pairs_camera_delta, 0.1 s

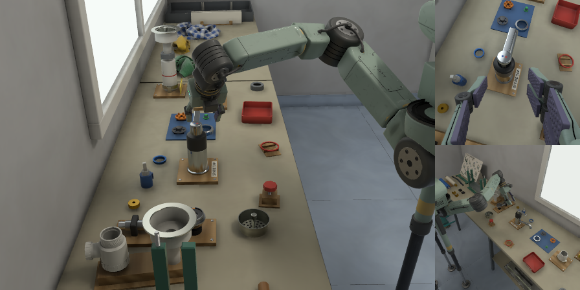R -38 -81 1157, -11 38 92, 97 -17 19, 60. Base. Camera 738, -2 -87 -50

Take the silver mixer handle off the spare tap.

position x=-12 y=-8 z=+23 rotation rx=+0.3 ry=+0.2 rz=+2.7
